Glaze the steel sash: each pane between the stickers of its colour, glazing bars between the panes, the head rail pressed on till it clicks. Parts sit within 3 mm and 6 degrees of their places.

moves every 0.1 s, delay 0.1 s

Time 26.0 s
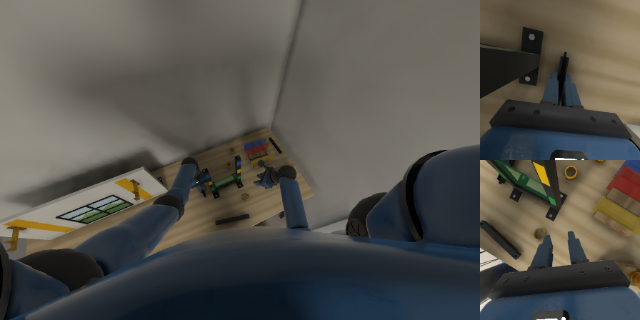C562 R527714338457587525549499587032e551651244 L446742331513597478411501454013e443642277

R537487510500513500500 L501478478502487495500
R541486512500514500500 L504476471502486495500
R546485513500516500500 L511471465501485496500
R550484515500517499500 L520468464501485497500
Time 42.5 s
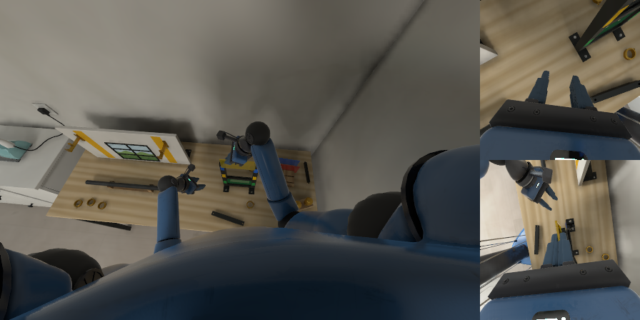C562 R488658335455589506509498600004e543650271 L448717333536587535570500428042e445652236

R503499516499500501500
R503500516498500501500
R502504511
R501508505
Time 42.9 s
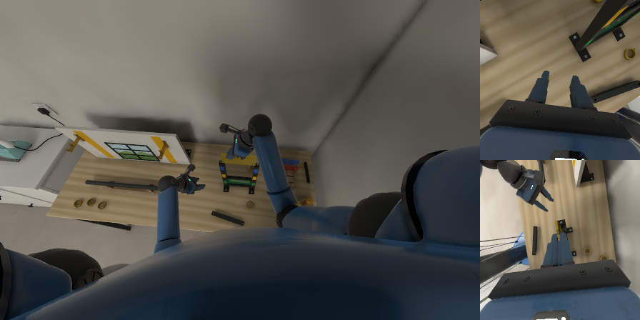C562 R489659341454589504509500600004e542649275 L448717333535587535570500428042e445652235

R501509501
R501508499
R500513499
R500521500
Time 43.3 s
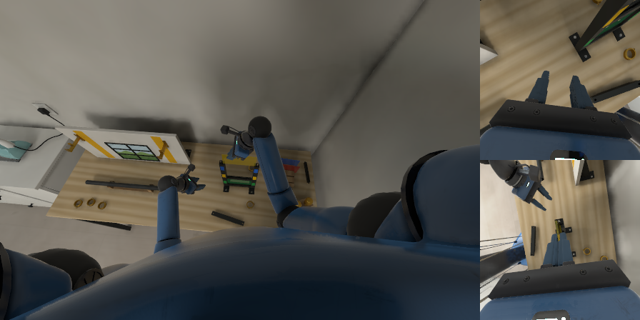C562 R489663342454589504509500600004e543649275 L448717333536587535570500428042e445652236

R500532500
R500542500
R500546500
R500546500
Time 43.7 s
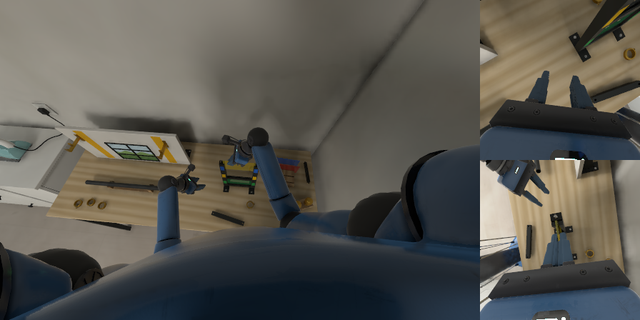C562 R489679342454589504509500600004e545650270 L448717333535587535570500428042e445652235

R500543499
R500538499
R500528500
R500518500
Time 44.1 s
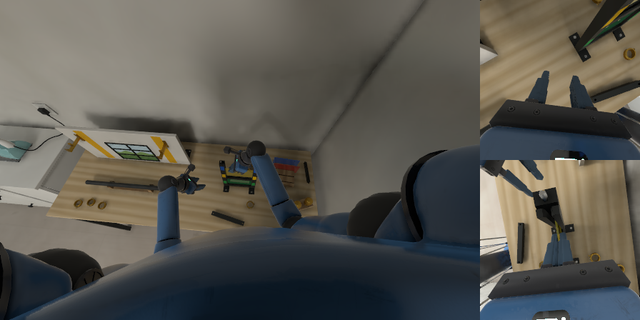C562 R489699342454589504509500600004e547651266 L448717333535587535570500428042e445652236

R500512500
R500508499500500500523
R500504499
hold
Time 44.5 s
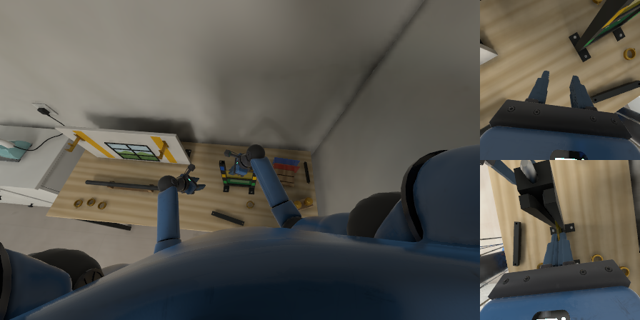C562 R489703342454589504509500600004e547651266 L448717333536587535570500428042e445652236

hold
hold
hold
hold
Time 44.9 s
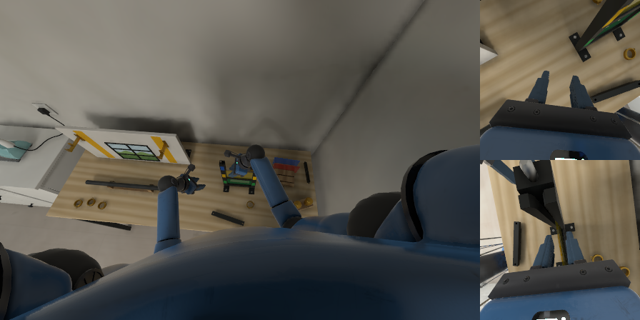C562 R489703342454589504509500600027e547651265 L448717333536587535570500428042e445652235

hold
R500486500
R501472501500501499500
R505468505500506499500
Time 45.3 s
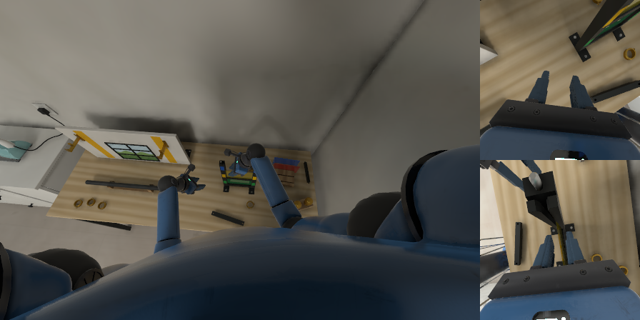C562 R489697342455589505510500600027e547651266 L448717333536587535570500428042e445652236

R510471509499512498500
R519477515499516498500
R527483521500518498500
R536489523500518498500
